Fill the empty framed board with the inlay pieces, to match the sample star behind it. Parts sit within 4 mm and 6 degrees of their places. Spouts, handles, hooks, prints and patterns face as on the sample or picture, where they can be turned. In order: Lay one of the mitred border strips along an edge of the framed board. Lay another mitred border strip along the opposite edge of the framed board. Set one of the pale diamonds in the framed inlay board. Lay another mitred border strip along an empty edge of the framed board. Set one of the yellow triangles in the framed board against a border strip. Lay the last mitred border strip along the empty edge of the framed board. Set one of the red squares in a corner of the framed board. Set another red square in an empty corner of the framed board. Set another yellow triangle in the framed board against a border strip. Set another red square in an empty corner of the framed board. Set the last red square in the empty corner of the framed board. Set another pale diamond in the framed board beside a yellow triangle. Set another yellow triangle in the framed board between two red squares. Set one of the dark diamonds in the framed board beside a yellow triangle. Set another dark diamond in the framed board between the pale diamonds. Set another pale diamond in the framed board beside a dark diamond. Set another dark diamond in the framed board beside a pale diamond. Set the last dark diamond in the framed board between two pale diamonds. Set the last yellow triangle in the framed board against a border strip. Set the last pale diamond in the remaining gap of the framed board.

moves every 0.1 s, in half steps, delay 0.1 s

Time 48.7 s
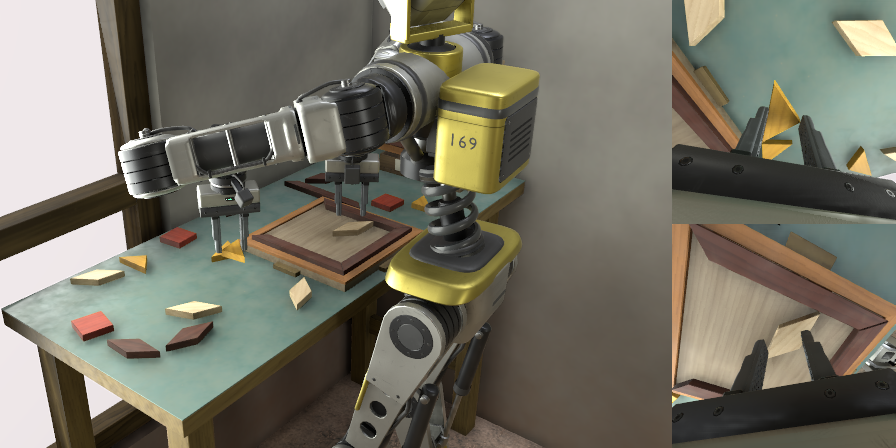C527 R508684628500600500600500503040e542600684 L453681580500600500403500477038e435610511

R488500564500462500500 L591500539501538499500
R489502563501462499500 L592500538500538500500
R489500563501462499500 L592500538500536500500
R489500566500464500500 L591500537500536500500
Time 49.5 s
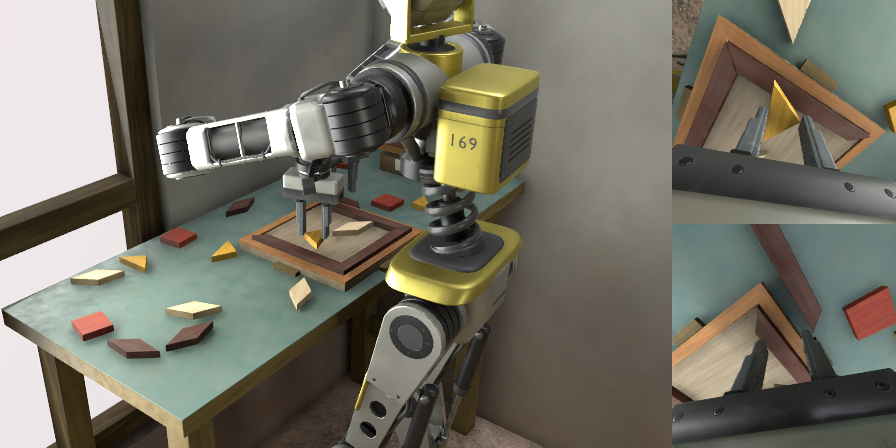C527 R503684654500600500586500552040e557594688 L490681596500600500404500530038e441617544

R490512561500466500500 L587512535500536500500
R493516553500468500500 L577516532501532499500
R492514541500476500500 L559512524501524499500
R494510527501484499500 L539508516500516500500
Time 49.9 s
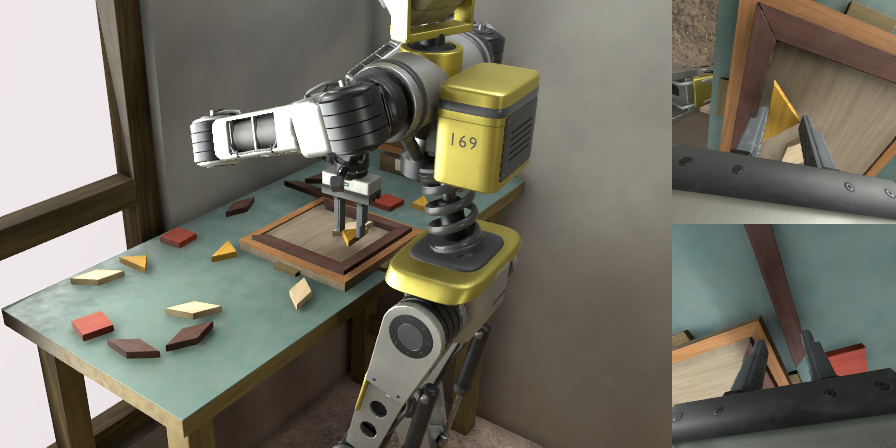C527 R501687668500600499568501573040e560594688 L510684604500600500417500556038e451619561

R497506516501490499500 L522506509500508500500
R499502507501496501500
hold
L500500500
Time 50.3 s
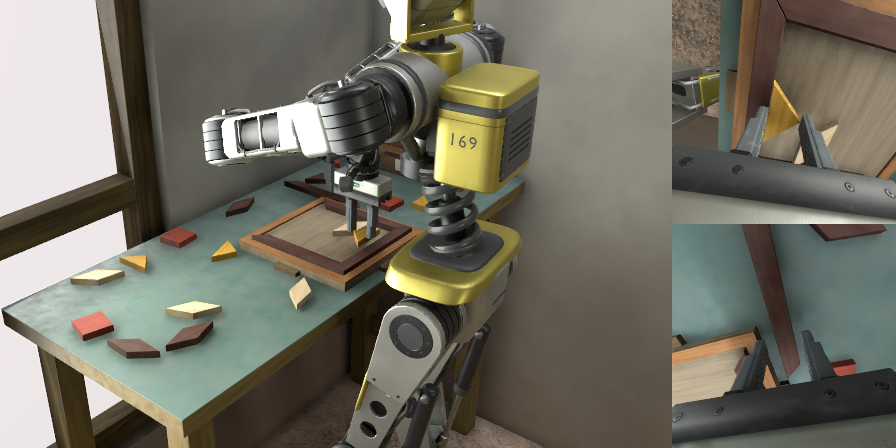C527 R501688671500600500564500577040e559595688 L514685606500600500420500560038e455620566

hold
R499504499 L500502500
R499510499 L500504500500502500500
R499520499 L500508500
R500528500 L500510500
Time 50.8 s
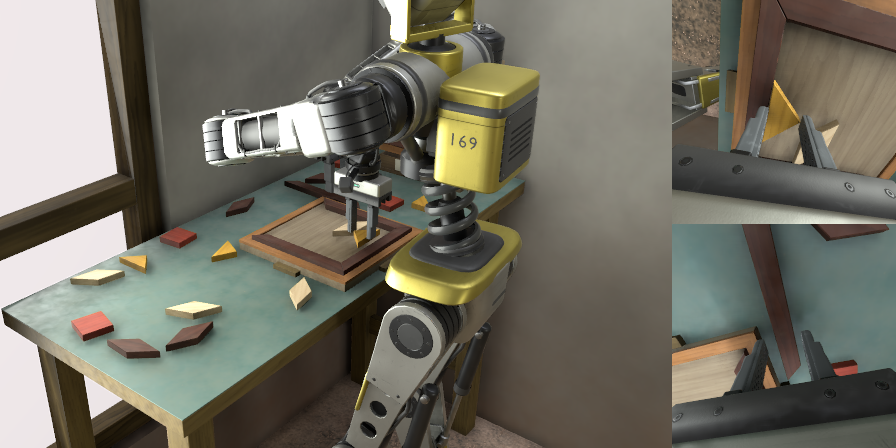C527 R500689671500600500564500577040e559595688 L514686606500600500420500560038e455620565

R501528501 L500512500
R500522500 L500512500
R500514500 L500512500
R500506500 L501508501
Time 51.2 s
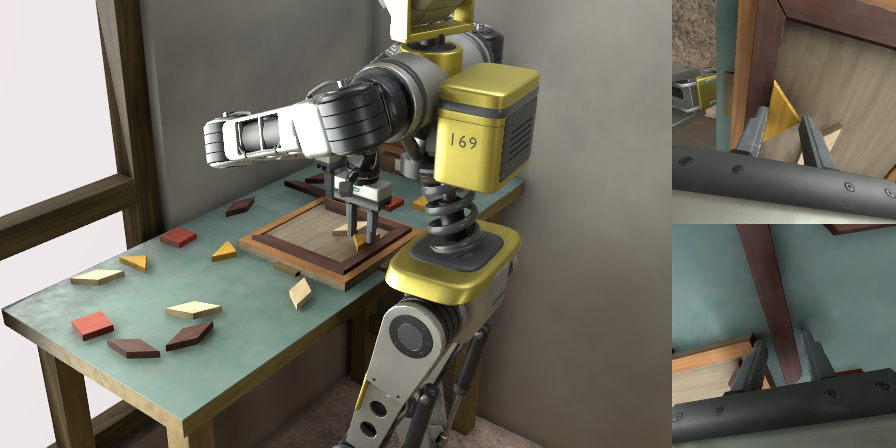C527 R501694671500600500564500577040e557598688 L514688606500600500420500561038e455621565

L501506501
hold
hold
hold
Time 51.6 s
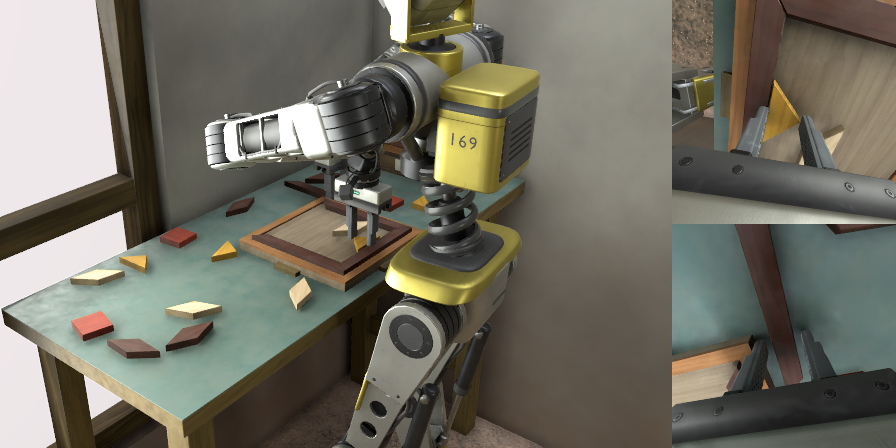C527 R501695671500600500564500577040e557598688 L514689606500600500420500561038e456622565

R500500500500500500460 L501500499500500500510
L500500500500500500508
hold
hold
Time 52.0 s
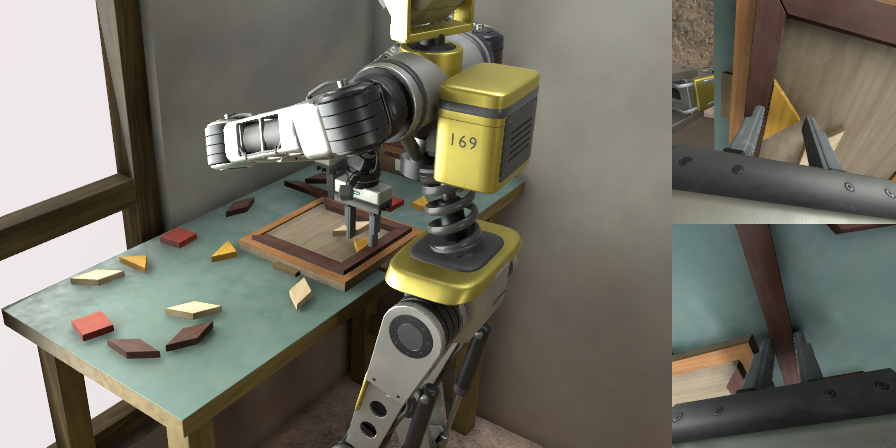C527 R501695671500600500564500577024e557598688 L514689606500600500420500561046e456622565

R500494500 L499496499
R500480500 L499488499
R497464497500504500500 L490482493
R494450492500510500500 L477478487500502500500
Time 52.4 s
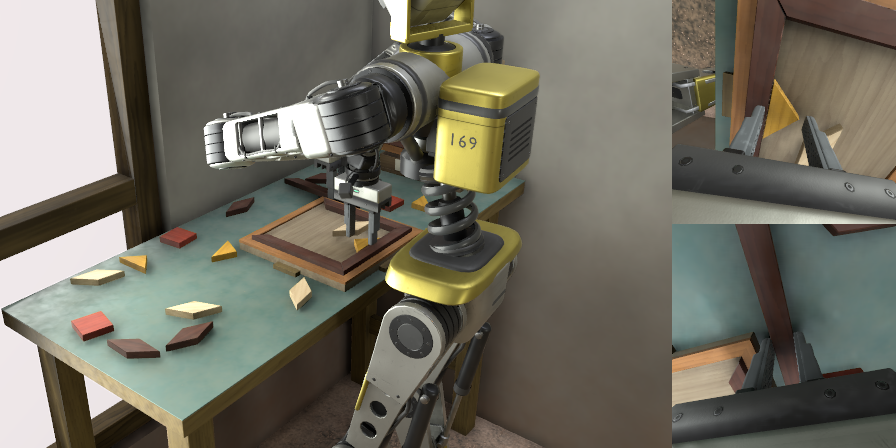C527 R501693671500600500564500577024e558597688 L514688606500600500420500561046e455621565

R489446482500516500500 L456480474500504500525
R485450475500522500500 L437486462500504500500
R480466471499528499500 L421494453500504500500
R476486467499532499500 L414498449500506500500
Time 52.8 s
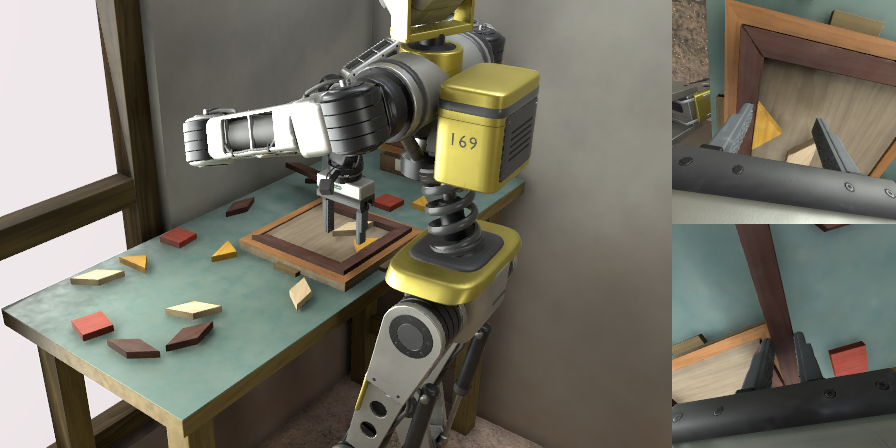C527 R499683668500600500572500569024e559594688 L505684601500600501422500562071e448617558

R477498466500534500500 L410500448499506501500
R477500466500532500500 L410500448497506500500
R477500466500532500500 L411500446499506499500
R477500466500534500500e466500493 L410500445500506500500
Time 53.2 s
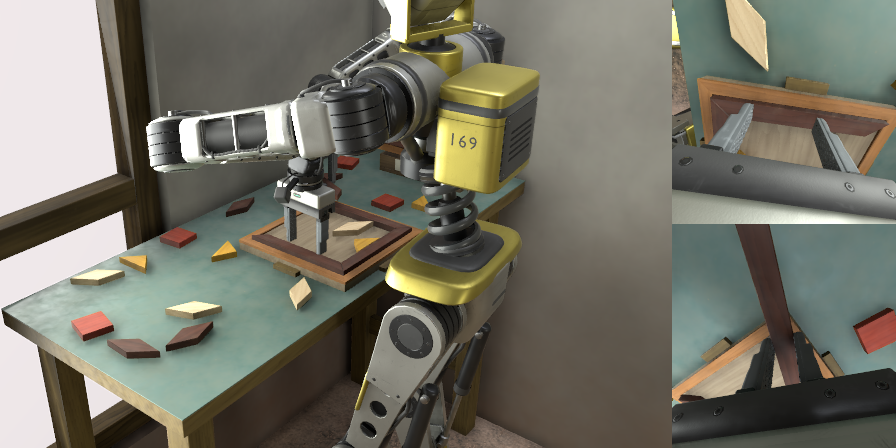C527 R493681660500600500588500547024e552594687 L484684588500600500425500566071e438612539

R479500467500534500500e464500492 L408500446500506500500
R479500467500532500500e466502490 L410500448499506501500
R479500467500532500500e468506490 L410500448499506501500
R477500466500534500500e468504490 L410500448500506500500
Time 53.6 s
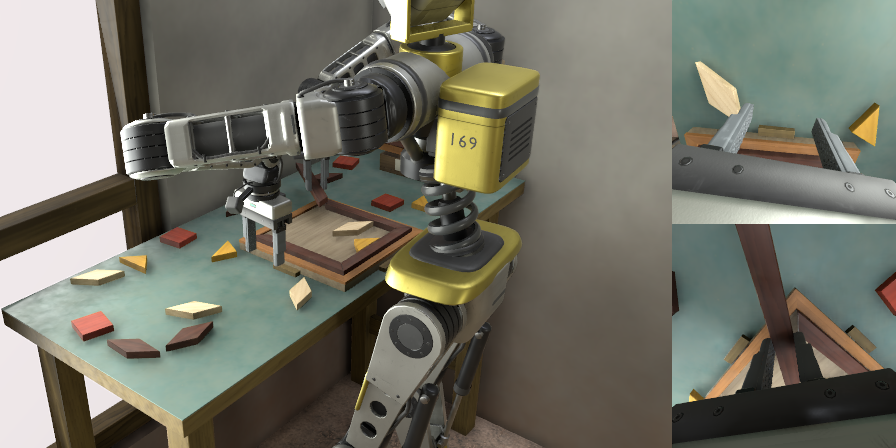C527 R488681652501600500597500524024e545594685 L465684576500600500428500569071e434606518

R477500466500534500500e467500489 L408500446500504500500
R477500466500532500500e470504489 L410500445500506500500
R479498467501532501500e473508489 L411500446499506501500
R479500467501534501500e471506487 L411502446499506501500
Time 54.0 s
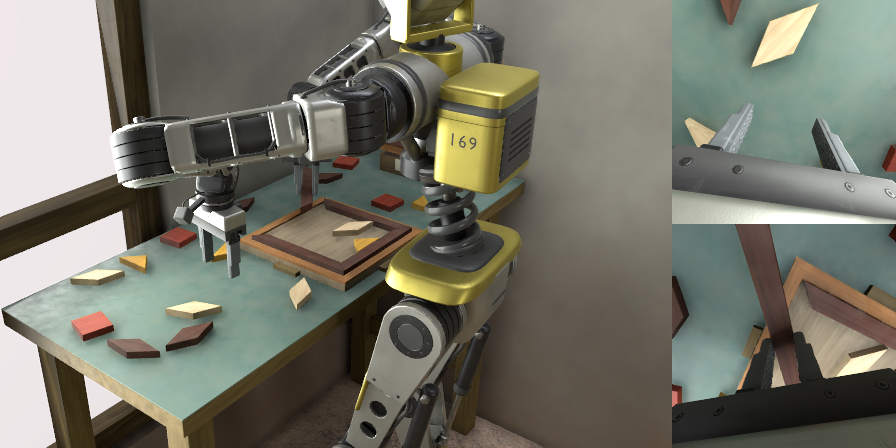C527 R484681645501600500600499500024e538595683 L445684565501600500431500572071e436601500

R477500466499534501500e468504485 L410500448500506500500
R477500466499532501500 L408500446500506500500
R477500466500532500500 L410500448500506500500
R479502467500534500500 L410500448500506500500
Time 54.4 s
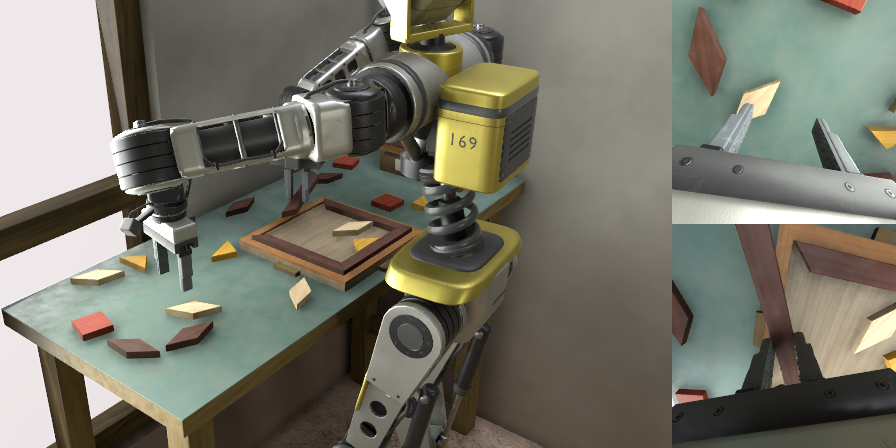C527 R479681637500600500597500475024e531596679 L426684553501600500434500575071e439599490

R477504469500534500500 L410504448499506501500
R477510466500532500500 L410510448499506501500
R479516467500530500500 L415514450500506500500
R480518471500528500500 L423514454501506501500
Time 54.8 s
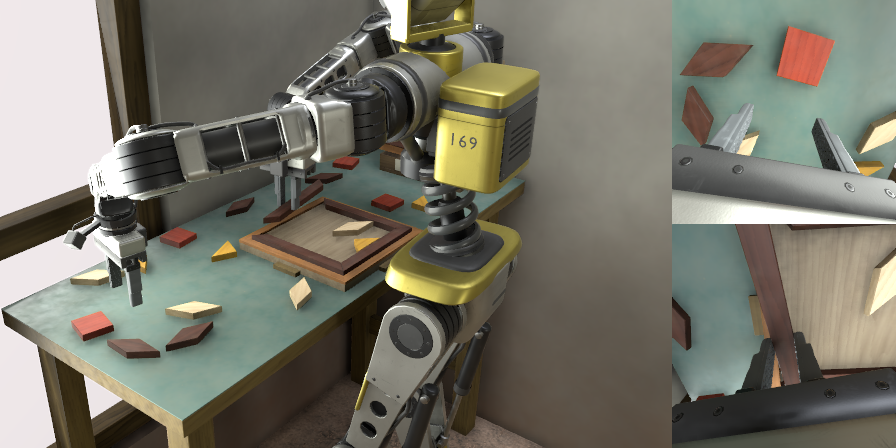C527 R474683630500600500588500452024e524599675 L406685542501600500437501578071e441599487

R485516478500522500500 L440512465
R491512486500514500500 L462510476499504501500
R495508493500508500500 L480506490
L493502496
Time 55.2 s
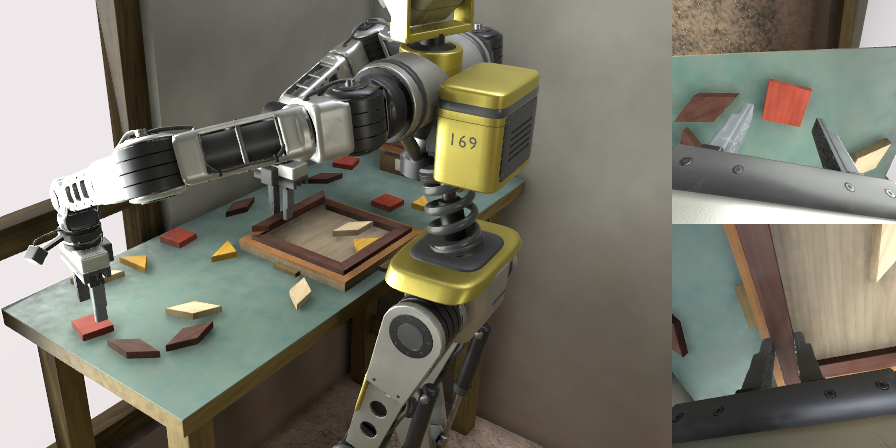C527 R471686626500600500580500440024e520602671 L395688535500600500439500580071e441601488

L499500499
hold
hold
R500502500 L500508500
R500506500 L500516500
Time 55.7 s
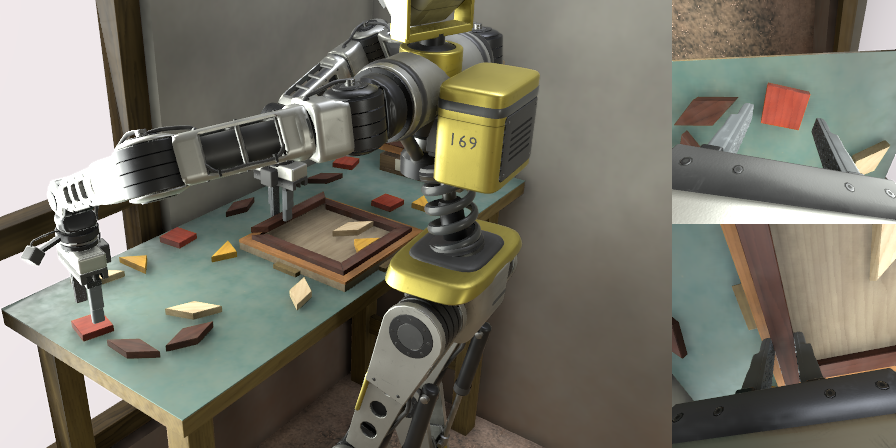C527 R471686626500600500579500439024e520602671 L395688535500600500439500580071e440601488

R500512500 L500524500
R501514501 L500526500e496506510
R500512500 L501524501e496504510
R500512500 L500516500
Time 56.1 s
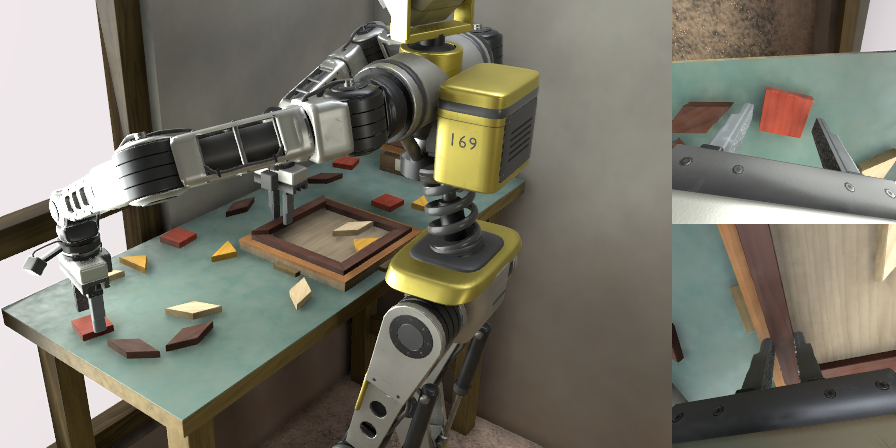C527 R471689626500600500579500439024e519604671 L395693535500600500440500580071e440603490

R500510500 L500510500
R500508500
hold
hold
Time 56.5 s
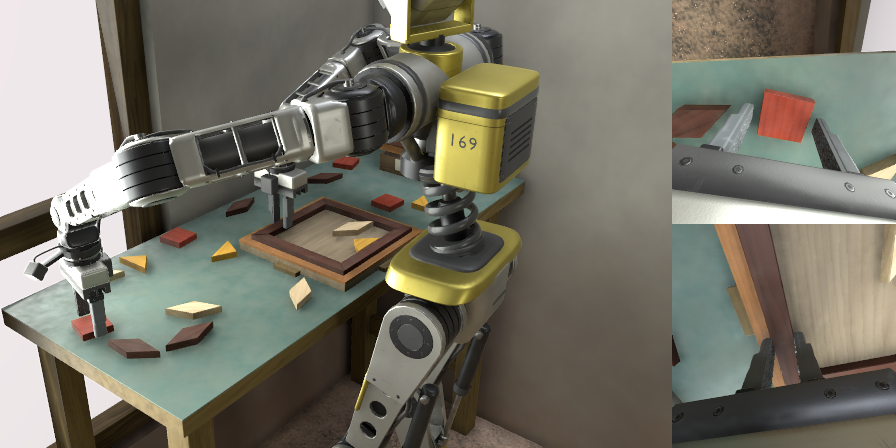C527 R471691626500600500579500439024e519605670 L395695535500600500439500580071e439604491

hold
R500500500500500500510 L500500500500500500460
R500500500500500500508 L500500500500500500460
L500500500500500500460
L500500500500500500490
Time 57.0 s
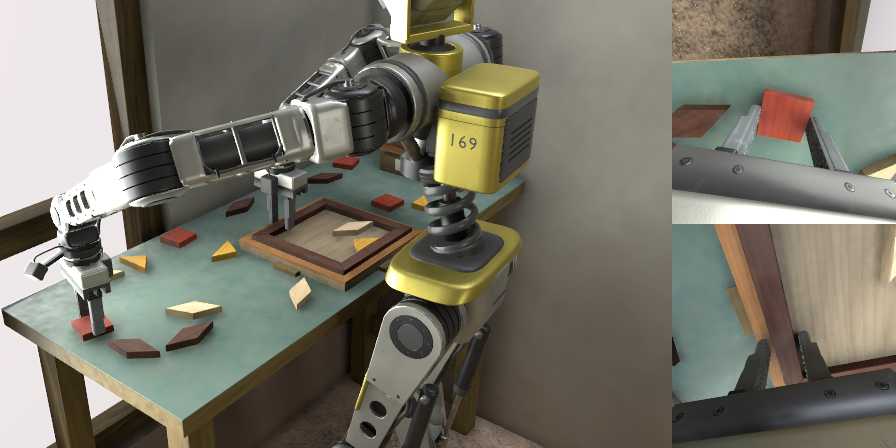C527 R471691626500600500579500439034e519605670 L395695535500600500439500580054e439604491

R500496500 L500492500500500500490
R501488501 L501480501500500500490
R503478511500498500500 L508464510500502500500
R508472526 L519450520500508500500
R517472550500496500538e537472531 L539446538500518500500
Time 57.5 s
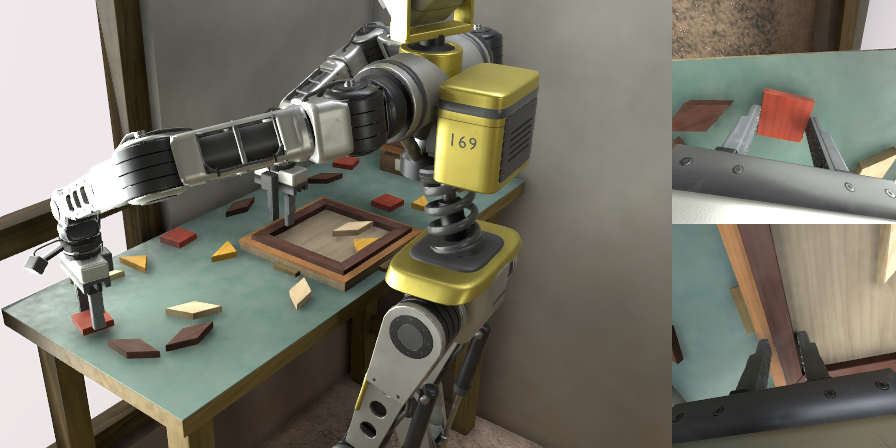C527 R471689626500600500580500439032e520603671 L395692535500600500440500580054e440602490

R526482572500494500500e550472537 L558454555500526500500
R531492590500492500500 L570468569500532500500
R535498599500492500500 L577486576500536500500
R535498602500492500500 L580496578499538499500
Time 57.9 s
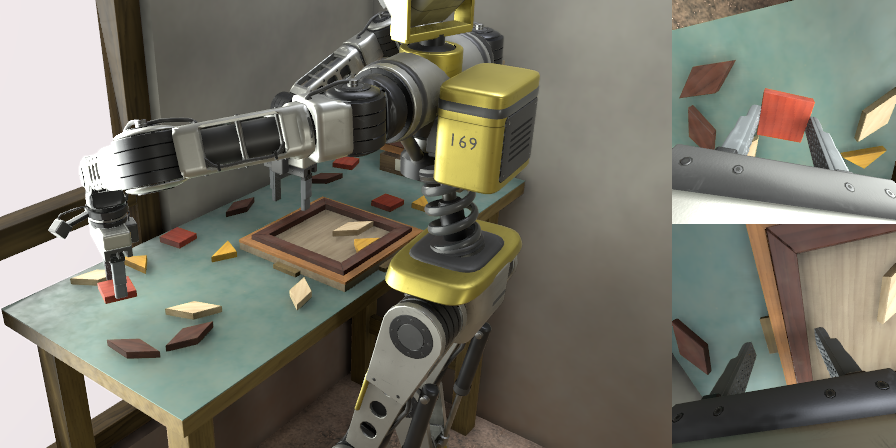C527 R476684641500600500582500443070e530599679 L407681546499600500455500589054e440598489

R536500603500492500500 L582502580500538497500e481498550
R535502604500492500500 L582502580501538499500
R535502604500492500500 L580500578500536500500
R536500603500492500500 L580500578500536500500
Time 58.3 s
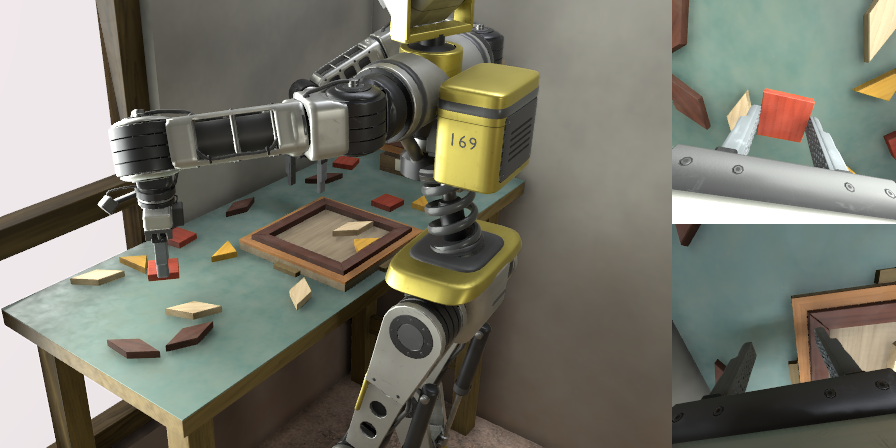C527 R484684663500600500585500448070e545597685 L424681563500600500482500598054e436598498

R536500603501492499500 L580500581501538499500
R535500602501492499500 L582500580501538499500
R533500603500490500500 L580500578500536500500e496506588
R535500604500490500500 L580500578500536500500e500502589
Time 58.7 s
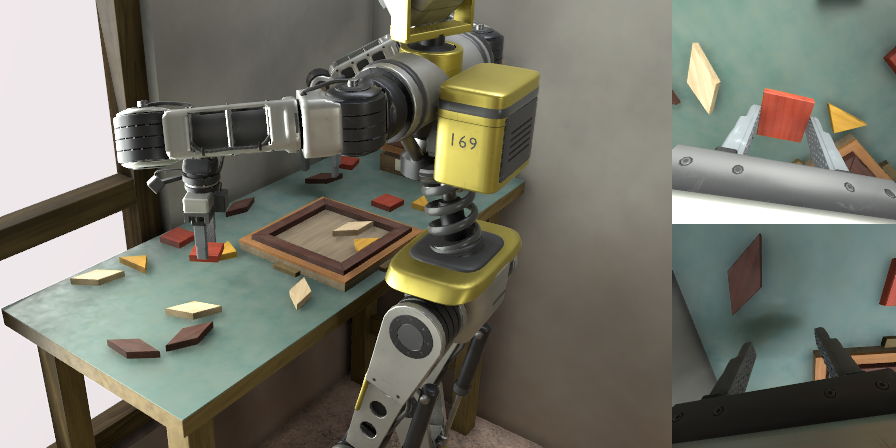C527 R491684686500600500588500453070e556597688 L441681581500600500510500600054e434600514

R536502603500492500500 L582500580501538499500e507504593
R535504602500492500500 L580504581501538499500
R535508602501492501500 L579508580500538500500
R533514597503492500500 L576512574500534500500
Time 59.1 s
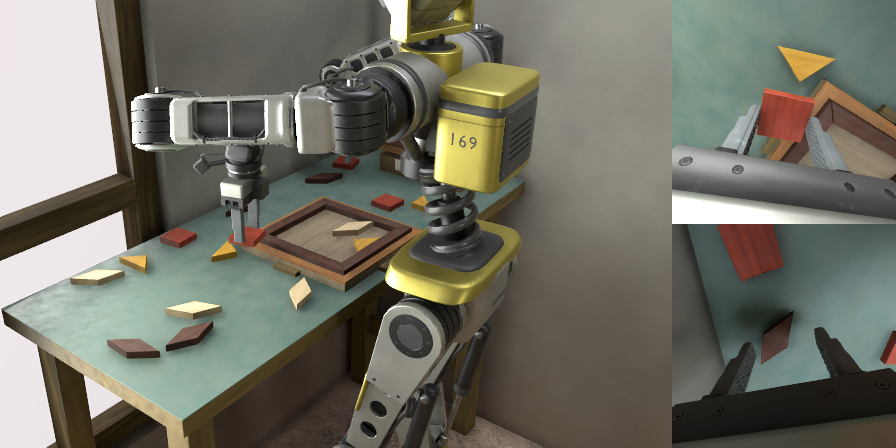C527 R499684708500600499591500459070e561599688 L459681598500600500537500593054e435601535

R530514589501492499500 L570514566500530500500
R523512567500494500500 L553514551503524500500
R515510543500496500500 L534510534503516500500
R508506524 L518506519501510499500
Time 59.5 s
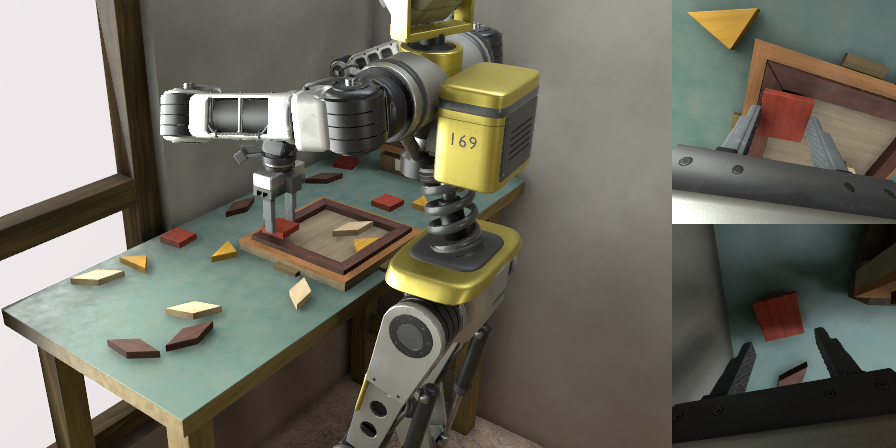C527 R505687726500600499593500464070e558603687 L473684612500600500557500582054e441605552

R502502510503498500500
L501500501500500500500
R500500500
hold
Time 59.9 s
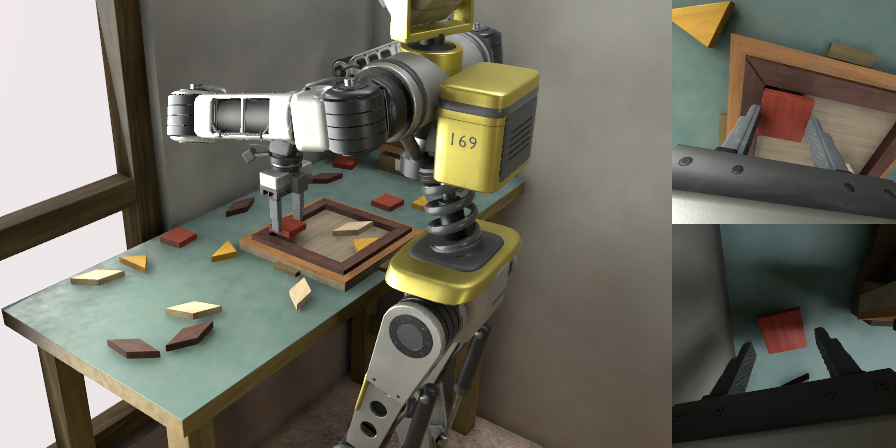C527 R506688730500600500594500465070e557604687 L475685614500600500561500580054e443606555

R500504500 L499502499
R499510501 L499504499
R497518500 L500508500500502500500
R499526499 L500512500
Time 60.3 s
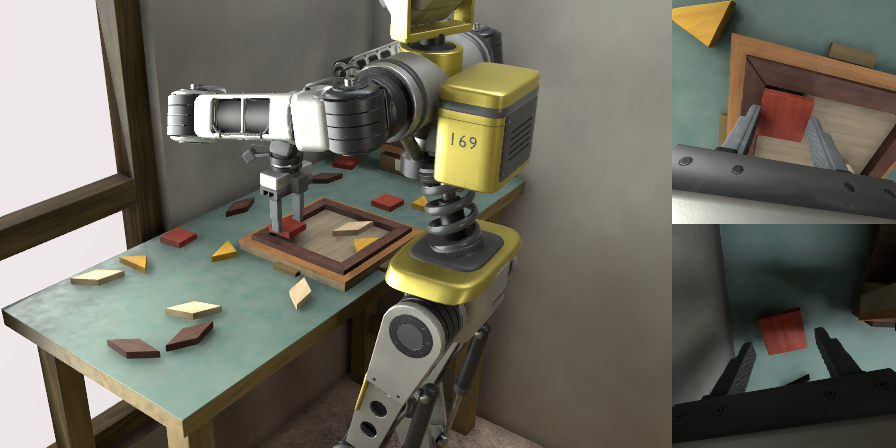C527 R506689730500600500594500465070e556605687 L475685614500600500560500580054e443606555

R500526500 L500514500500500500500
R500522500 L500512500
R500514500 L500510500
L499508499
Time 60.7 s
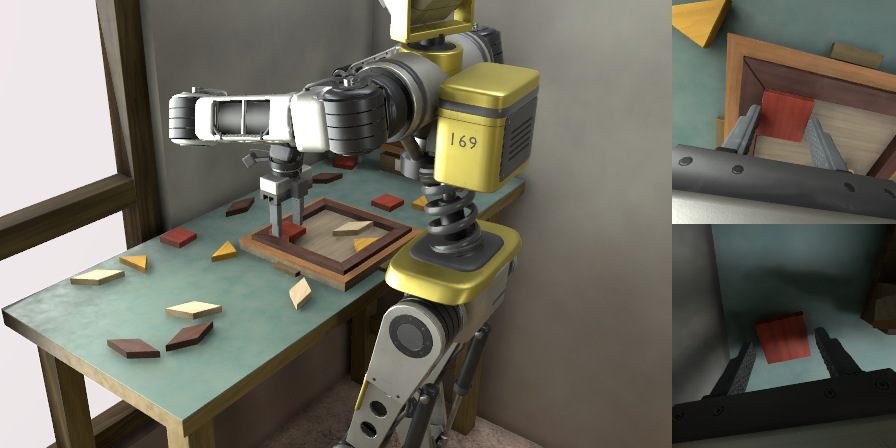C527 R506694730500600500594500465070e554608686 L475688614500600500561500580054e443607555

L499506499
hold
hold
hold
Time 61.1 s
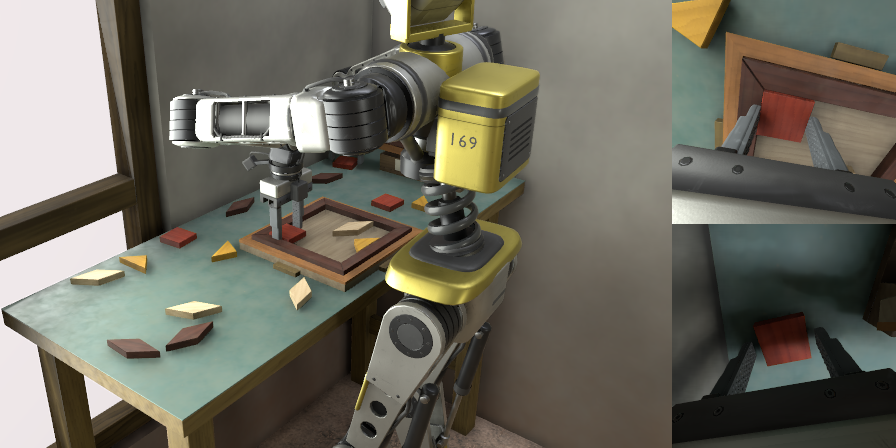C527 R506695730500600500594500465070e554608686 L475689614500600500561500579054e443608555

R500500500500500500460 L500500500500500500510
R500500500500500500460 L500500500500500500508
R500500500500500500460
R500500500500500500490
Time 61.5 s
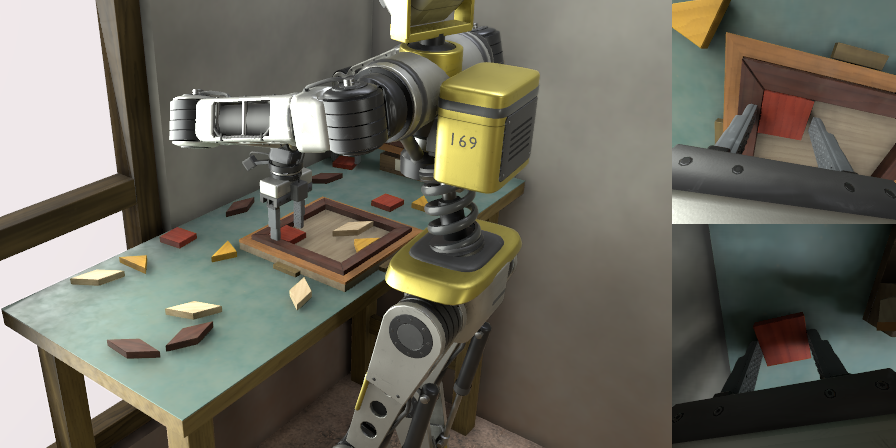C527 R506695730500600500594500465054e554608686 L475689614500600500561500579062e443608555

R500492500500500500490 L500496500
R500480500500500500490 L499488499
R499464489500502500500 L490482496
R497450470500504500500e533460511 L476476494
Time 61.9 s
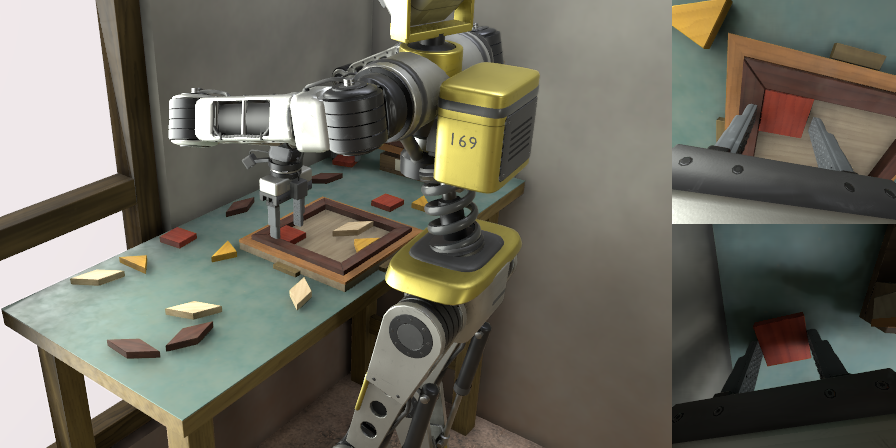C527 R506692729500600500594500465054e555607686 L475688614500600500561500580062e443607555

R493448445500506500500e543452509 L455478487501500501489
R490454421499508499500e540458507 L434486481500498503500
R488468403499508499500 L418494477
R486486393499510501500 L410500475501498501500
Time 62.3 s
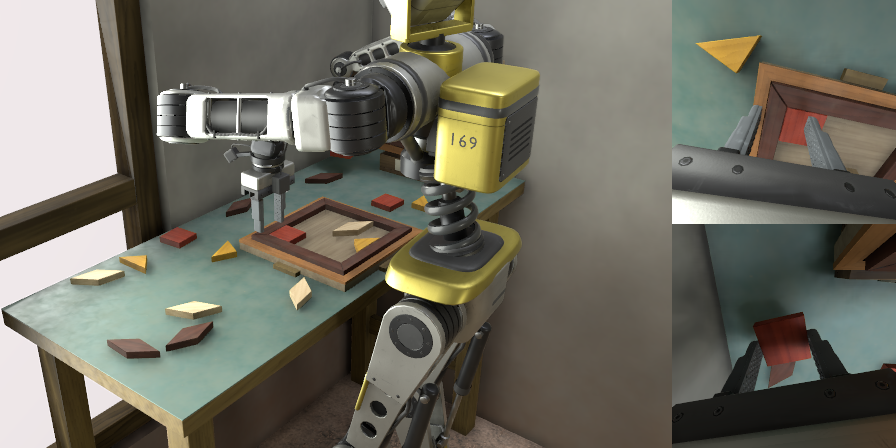C527 R504682716500600500592500460054e563598688 L464684611499600500560500580051e440604549

R485498386499510501500 L407502472501498501500
R486500385497510500500 L407500472500498503500
R487500386499512499500 L407498475
R486500387500512500500 L407498475502498504500
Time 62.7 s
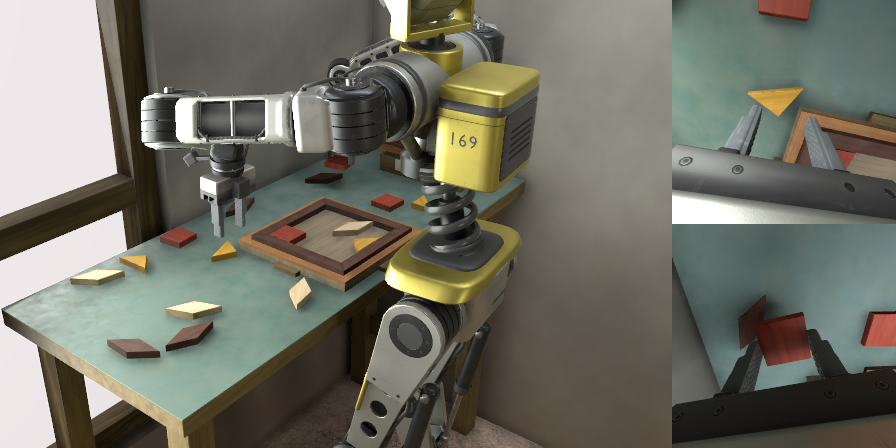C527 R502681695500600500589500455054e567596688 L446684606498600501559500581051e436603539

R485500386500510500500e470496500 L405500473
R485502386497510500500e463496499 L407502472
R486504387497512500500e455500497 L405504473501498501500
R487508389499512499500 L407508475502498504500
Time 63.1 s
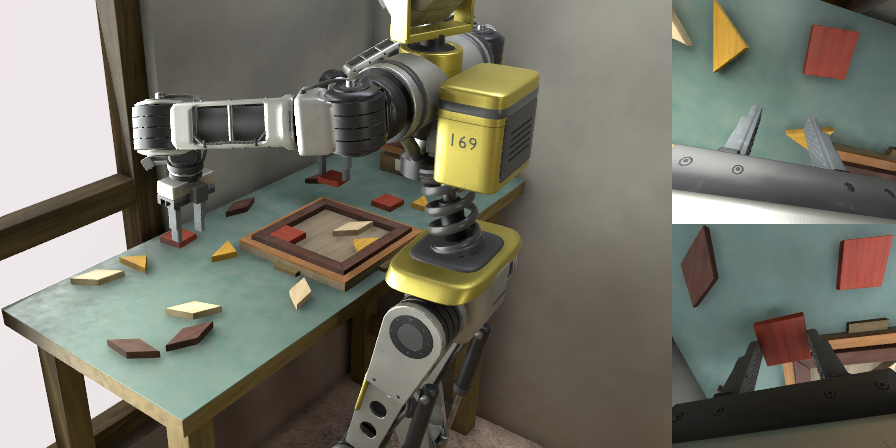C527 R498681668500600500585500447054e562595688 L424684599496600502558501581051e435603532

R489512393500512500500 L412510475
R488514406500510500500 L422512475
R491514427500508500500 L438512482501500501500
R493510451 L460510491
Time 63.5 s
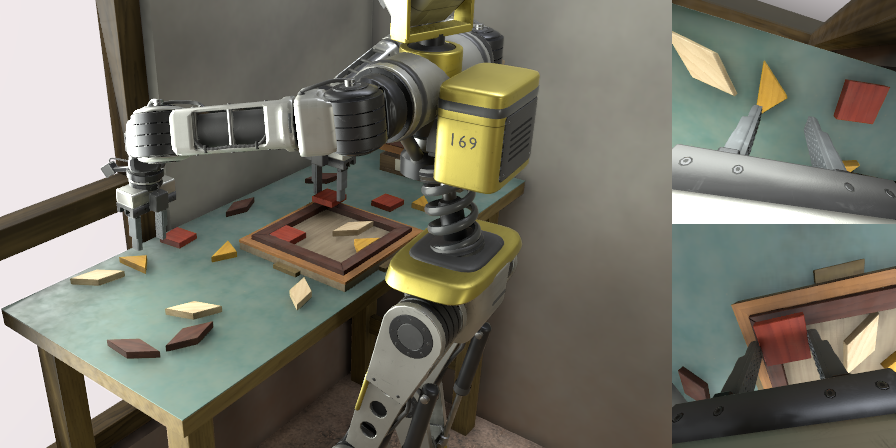C527 R496684646500600500580500441054e549598686 L406686594495600502558501582051e435605530

R497506473499502501500 L480506495
R499502489 L493502499
hold
hold
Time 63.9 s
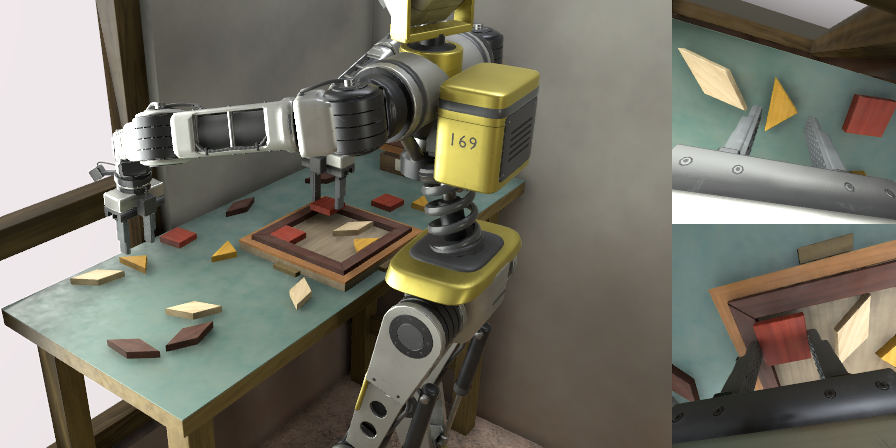C527 R496685641500600500579500439054e545600685 L402688593494600503558501582051e435606531

hold
R500504503
R500508503 L499504499
R500510500 L500514500499498501500
R500512500 L500526500
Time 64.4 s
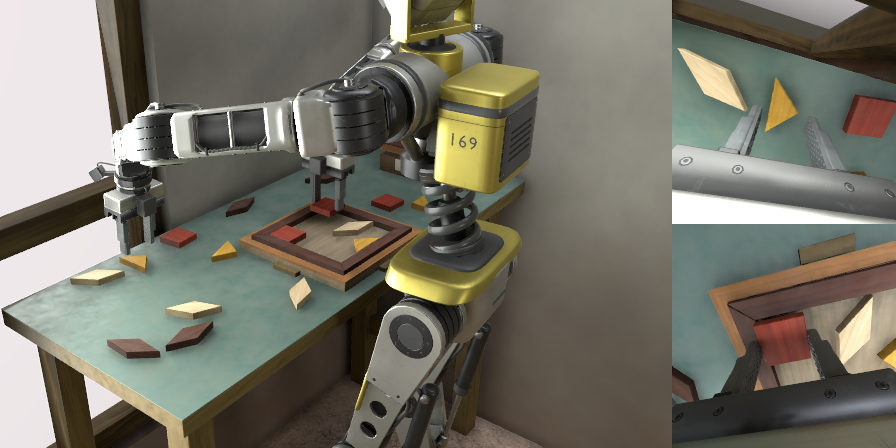C527 R496686641500600500579500439054e545600685 L401688593494600503558501582051e435606531

R500512500 L500532500
R500512500 L500532500
R500510500 L500526500
R500508503 L500518500
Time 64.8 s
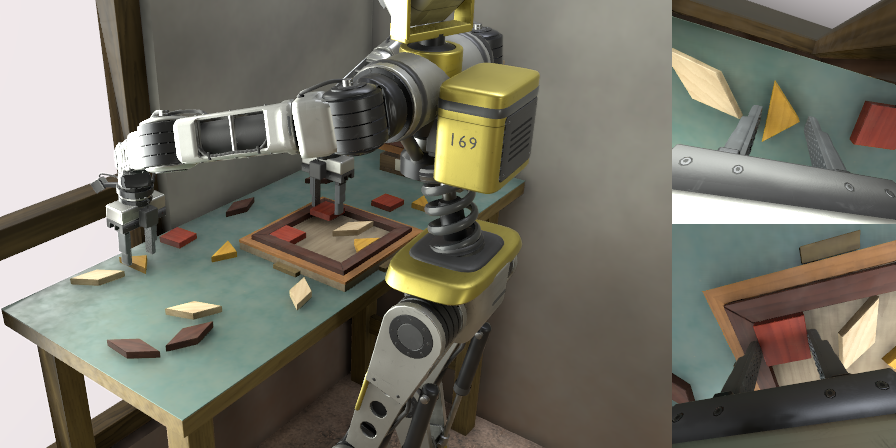C527 R496689641500600500579500439054e544601685 L402695593494600502557502582051e436610533

L500510500
R500502500
hold
hold
L500500500500500500483
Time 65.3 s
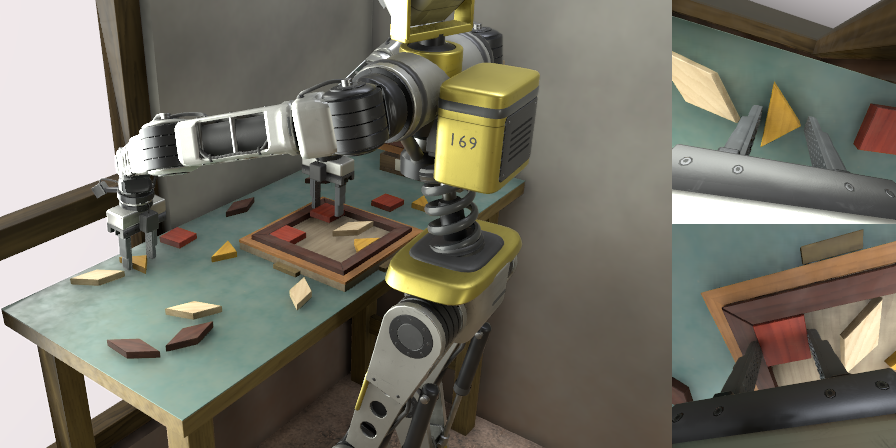C527 R496689641500600500579500439054e544602684 L402696593494600502557502582051e437611534

hold
hold
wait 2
L503500500
L504500498500498500500
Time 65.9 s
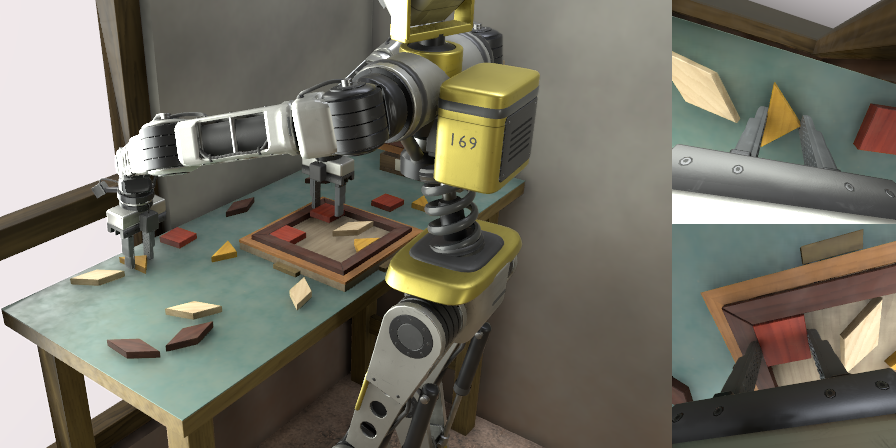C527 R496689641500600500579500439054e544602684 L402696593494600502557502582038e437611534

L507500498500496500500
L510500498500494500500
L510500498
hold
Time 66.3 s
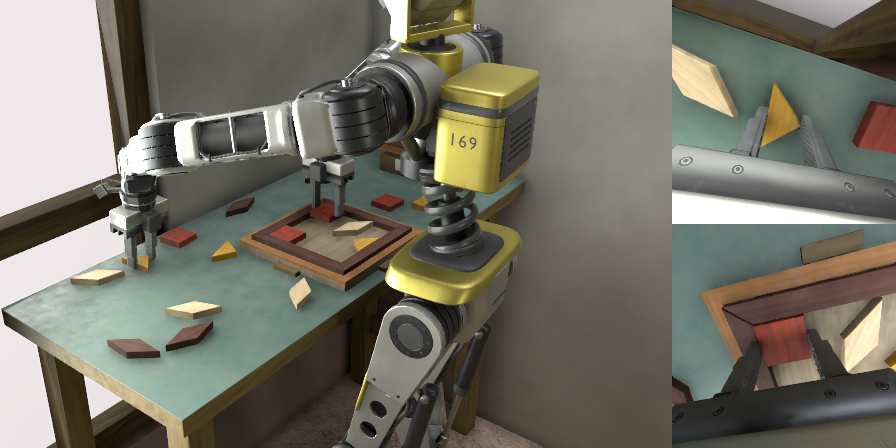C527 R496689641500600500579500439054e544602684 L403696592494600502555502584038e436611533

hold
hold
R500500500500500500510 L500500500500498500513
R500500500500500500508
hold
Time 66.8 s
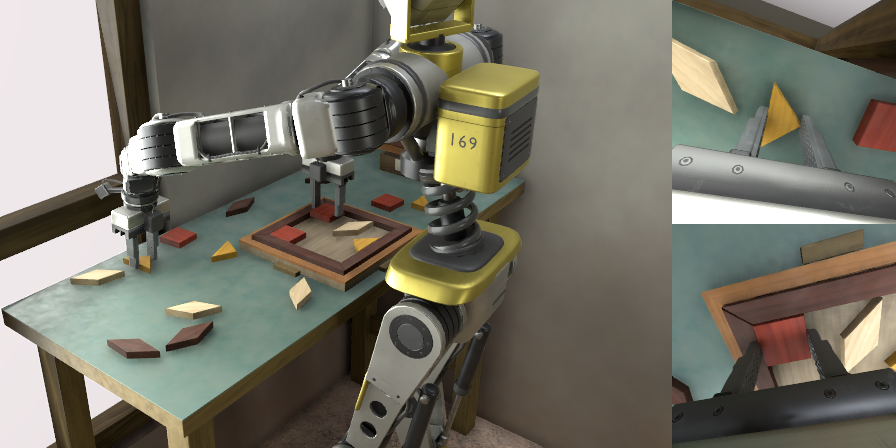C527 R496689641500600500579500439056e544602684 L404696592494600502554502584043e436611532

hold
R500496500 L501492501
R501488501 L501482501
R507482507 L500466500
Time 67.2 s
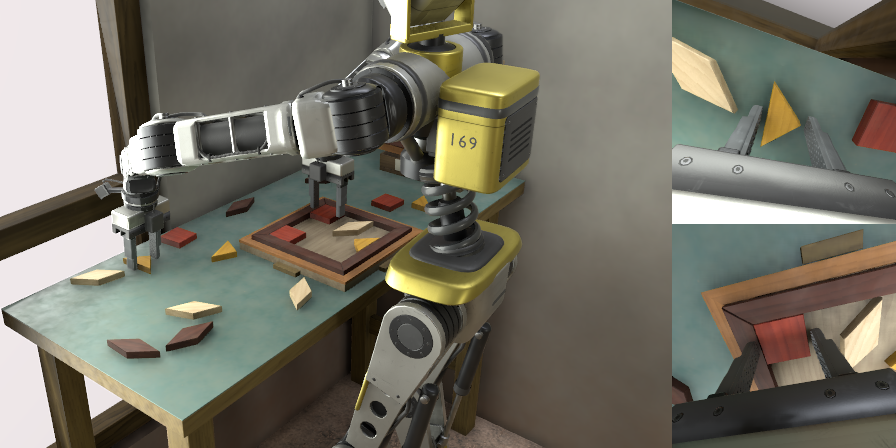C527 R496689641500600500579500439062e544602684 L404696592494600502554502584051e436611532

R519478515 L501454499
R537478525500502500508 L500452500500500497503
R554486538e566480514 L501460499500498494500
R566496549499502499500 L500478500498496493500
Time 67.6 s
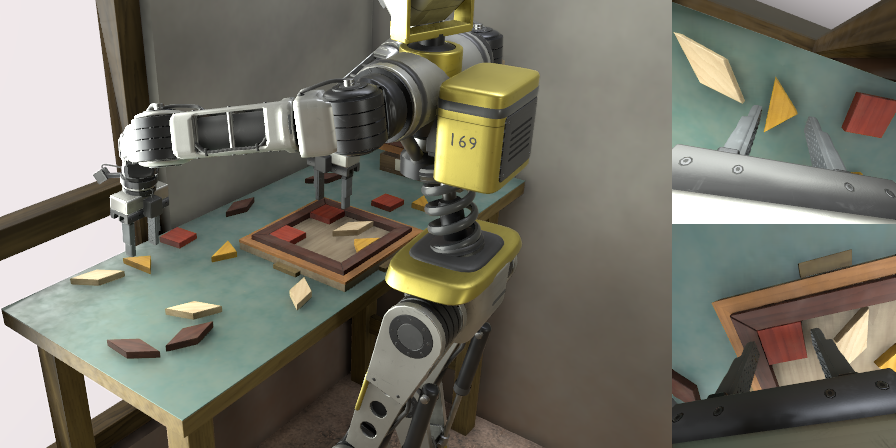C527 R500685645499600500579500439064e550599686 L404687592494600502554501584054e435606530

R572500555499504499500 L501502499498496493500
R575504557 L503516500497496494500
R575508557501502499500 L501520499498498496500
R573512553501502499500 L500514500500498497500
